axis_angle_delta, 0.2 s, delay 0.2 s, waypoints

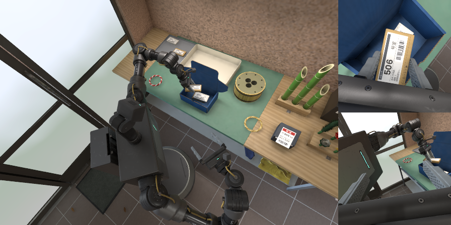R 356 -83 365, -34 94 -7, 94 34 -5, 110. L 437 395 134, 41 -24 -88, -36 -93 8, 57. Base. Camera 275 -332 1217, -4 47 -88, 96 -23 -17

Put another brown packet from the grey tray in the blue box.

right position: 0.0 0.0 0.0
left position: 4.5 -3.6 -0.9; rotation: 0.28 -0.15 -0.95 13.2; gripper: 5.3
base: 0.0 0.0 0.0
